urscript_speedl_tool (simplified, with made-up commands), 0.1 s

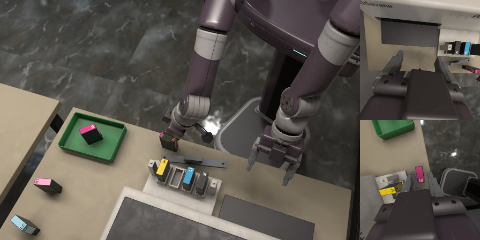R -90 865 445, -37 91 17, 40 -1 92, 40. L 176 791 280, -20 90 -39, -90 -1 44, 84. Base. Camera 1793, -6 87 49, 100 7 0

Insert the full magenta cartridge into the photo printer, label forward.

right: speedl(in_tool([-0.014, 0.001, 0.103, 0.00, 0.00, 0.00]), a=5)
right: rq_move(147)
left: speedl(in_tool([0.001, 0.004, 0.001, 0.00, 0.00, 0.00]), a=5)
left: rq_move(27)
set_base([0.000, 0.000, 0.00])
